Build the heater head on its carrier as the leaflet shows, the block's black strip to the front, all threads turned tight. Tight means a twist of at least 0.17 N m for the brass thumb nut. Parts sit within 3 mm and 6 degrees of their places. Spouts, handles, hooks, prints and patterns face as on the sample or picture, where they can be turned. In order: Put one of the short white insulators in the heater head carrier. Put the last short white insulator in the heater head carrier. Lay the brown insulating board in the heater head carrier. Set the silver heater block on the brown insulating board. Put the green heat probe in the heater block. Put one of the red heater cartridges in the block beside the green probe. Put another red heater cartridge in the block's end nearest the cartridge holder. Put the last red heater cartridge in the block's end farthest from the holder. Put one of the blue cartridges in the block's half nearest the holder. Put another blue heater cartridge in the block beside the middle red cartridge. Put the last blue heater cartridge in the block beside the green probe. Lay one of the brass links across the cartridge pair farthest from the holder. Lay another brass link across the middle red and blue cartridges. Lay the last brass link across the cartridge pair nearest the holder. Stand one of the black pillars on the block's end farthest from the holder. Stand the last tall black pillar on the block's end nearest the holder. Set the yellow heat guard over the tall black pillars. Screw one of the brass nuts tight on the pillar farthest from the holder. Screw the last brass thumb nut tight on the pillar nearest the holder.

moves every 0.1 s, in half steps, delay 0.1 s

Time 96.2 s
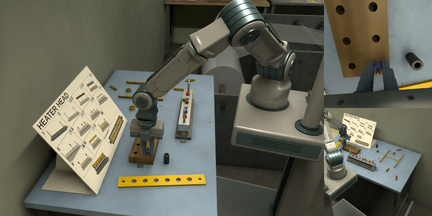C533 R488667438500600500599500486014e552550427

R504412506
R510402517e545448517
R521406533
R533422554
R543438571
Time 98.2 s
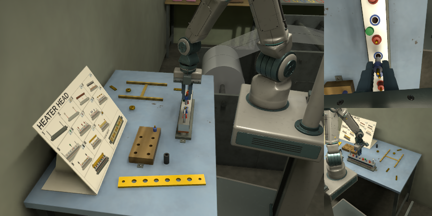C533 R527649501500600500599500486014e566518466

hold
hold
hold
hold
R498504499
R498510499503500499500
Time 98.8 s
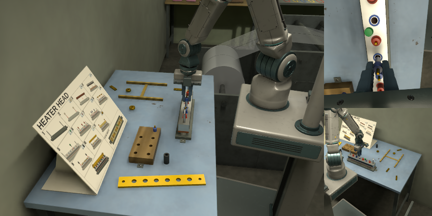C533 R527650501500600500599500486014e564519467

R498516499
R500520500
R500528500
R500532500
R500526500
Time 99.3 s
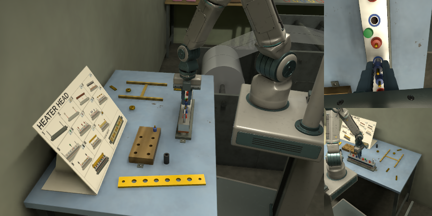C533 R527656501500600501599500486014e560522466

R500516500
R500508500
hold
hold
hold
R500500500500500500510
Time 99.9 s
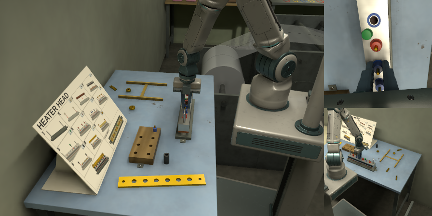C533 R527659501500600501599500486014e556524468

R500500500500500500508
hold
hold
R500488500
R500470500
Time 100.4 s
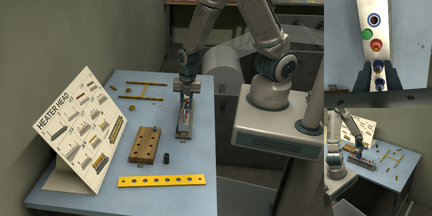C533 R527659501500600501599500486022e556524468

R493446495
R482424486
R463428469e551482468
R438454447e517504457
R418488432500500500500e481526448
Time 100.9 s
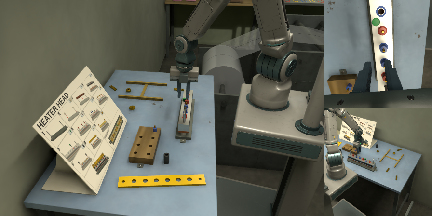C533 R522644496500600501599500486022e568518463

R412512427e460540448
R416528428e448548449
R417542429497502501500e443556451
R428556440497502501503
R446566455
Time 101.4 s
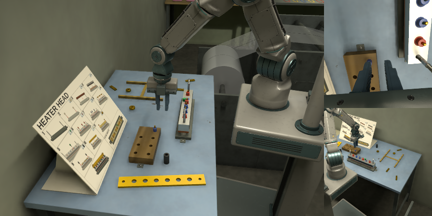C533 R499650478500600500599500485022e558528449

R466560472
R485544489
R496524498
R500510500
hold
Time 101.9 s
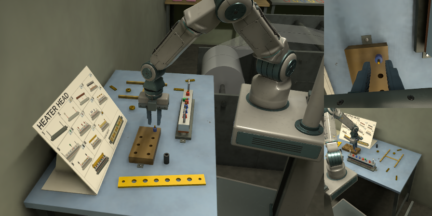C533 R493661473500600500599500485025e548538445

hold
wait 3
R501510503500498500500
R501522503501498498500
R501532503
R500534500
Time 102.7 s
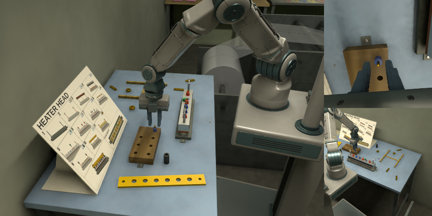C533 R494663473500600500599500486025e547540445

R500526500
R500518500
hold
hold
hold
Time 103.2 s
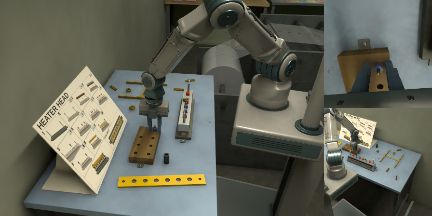C533 R494669473501600500599499486025e543543445

R500500500500500500475
hold
hold
hold
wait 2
R500482500
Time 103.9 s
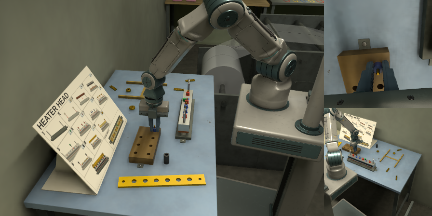C533 R493669473501600500599499486014e543543445

R502458501501500503500
R503426503
R505404509
R516396522498504499500e560444513
R533402540499506497500
